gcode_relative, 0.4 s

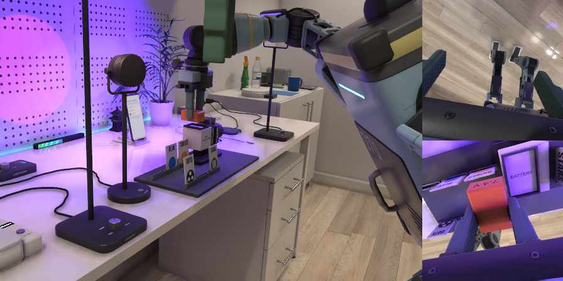R 493 -436 170, 0 0 -100, -42 -91 0, 37. L 377 221 369, 0 0 -100, 0 -100 0, 110. Base. Camera 341 666 380, 9 -96 -25, -99 -10 5

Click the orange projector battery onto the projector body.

T1 G91 G1 X-2.6 Y-43.5 Z-6.3 A0.2 B0.0 C0.6 S27.6
